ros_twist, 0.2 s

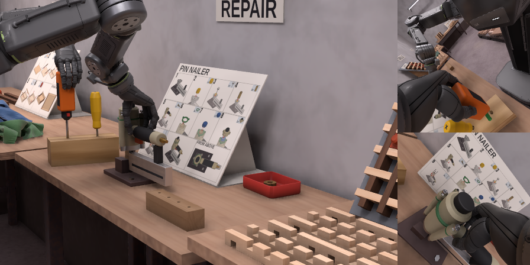R 494 -100 128, -3 -7 -100, 100 6 -3, 28, tips 14 17 105, 19 58 106, 4 58 105, -11 57 102, -23 53 92. L 409 173 222, 0 0 -100, 24 97 0, 35, tips 15 -14 105, 14 -62 105, 3 -61 105, -11 -60 102, -24 -55 92. Base. Camera -239 -1509 422, 53 82 -19, 84 -54 0

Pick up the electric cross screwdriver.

right_twist: {linear: {x: -0.001, y: 0.001, z: 0.017}, angular: {x: 0.00, y: 0.00, z: 0.00}}
right_gripper: {position: 0.030}
right_thumb: {thumb_x: 0.001, thumb_y: -0.010, thumb_z: 0.001}
right_index: {index_x: 0.000, index_y: 0.010, index_z: 0.001}
right_middle: {middle_x: 0.000, middle_y: 0.005, middle_z: 0.000}
right_ring: {ring_x: -0.001, ring_y: 0.011, ring_z: 0.000}
right_little: {little_x: 0.000, little_y: 0.010, little_z: 0.000}
left_twist: {linear: {x: -0.001, y: -0.002, z: 0.118}, angular: {x: 0.00, y: 0.00, z: 0.00}}
left_gripper: {position: 0.020}
left_thumb: {thumb_x: -0.009, thumb_y: -0.003, thumb_z: 0.001}
left_index: {index_x: 0.000, index_y: 0.000, index_z: 0.000}
left_middle: {middle_x: 0.000, middle_y: 0.000, middle_z: 0.000}
left_ring: {ring_x: 0.000, ring_y: 0.000, ring_z: 0.000}
left_little: {little_x: 0.000, little_y: 0.000, little_z: 0.000}
cmd_vel: {linear: {x: 0.000, y: 0.000}, angular: {z: 0.00}}
